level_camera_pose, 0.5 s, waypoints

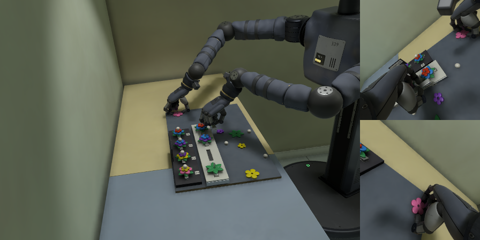R -74 662 1233, 0 100 0, -99 0 -11, 26, tips 16 18 107, 16 75 108, 6 43 74, -10 40 66, -21 39 59. L 72 611 1017, 0 100 0, 99 0 14, 2, tips 18 -34 106, 18 -58 108, 6 -44 65, -10 -41 58, -22 -41 53. Camera 667, -5 49 87, 100 9 0
R482665558500600500401500489026t500500500i500500500m500500500r500500500l500500500 L518653504500600500599500514002t500500500i500500500m500500500r500500500l500500500

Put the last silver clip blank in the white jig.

R481666558500600500401500489027i499502500 L513652477500600500599500512001t500498499i501503498m500499500r500499500
